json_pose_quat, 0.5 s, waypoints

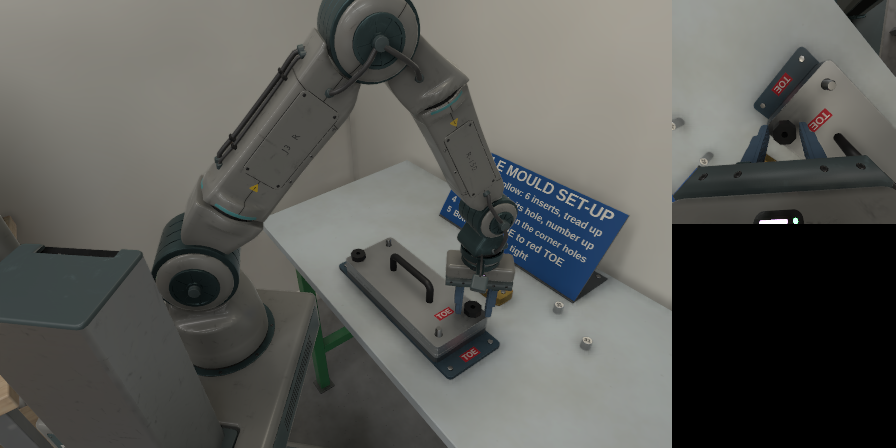R 233 -413 72, 0 0 -100, 3 100 0, 42. Base. Camera -366 -316 711, 78 20 -59, 18 -98 -9
{"arm": {"position": [0.233, -0.413, 0.072], "rotation": [0.002, -0.016, -1.000, 0.000], "gripper": 0.042}, "base": [0.000, 0.000, 0.000]}

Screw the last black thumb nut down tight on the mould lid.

{"arm": {"position": [0.233, -0.412, 0.072], "rotation": [0.002, -0.021, -1.000, 0.000], "gripper": 0.025}}
